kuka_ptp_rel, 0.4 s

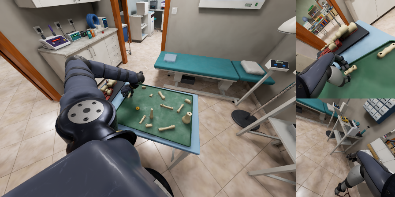R joints 40 124 -42 121 100 -45 23, 383 -493 284, 0 0 -100, 99 -17 0, 96, tips 15 -12 123, 21 106 124, 4 106 125, -13 107 122, -28 104 102. L joints 80 85 -109 100 62 -92 148, 330 586 23, 0 0 -100, 59 -80 0, 20, tips 15 -28 124, 23 -63 124, 6 -64 124, -10 -40 66, -21 -39 59. Torso joints 721. Base. Head 51 48. Camera 100 59 592, 43 52 -74, 77 -63 0

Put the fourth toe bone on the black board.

R: PTP_REL {A1 0.11, A2 0.01, A3 -0.19, A4 -0.10, A5 0.11, A6 0.06, A7 -0.22}
L: PTP_REL {A1 0.04, A2 0.05, A3 0.03, A4 0.18, A5 -0.03, A6 -0.14, A7 0.10}
L: GRIP(12.8)
L: SET_thumb({thumb_x -0.1, thumb_y -4.2, thumb_z 0.0})
L: SET_index({index_x -0.1, index_y 7.1, index_z 0.1})
L: SET_middle({middle_x 0.2, middle_y 5.0, middle_z 0.7})
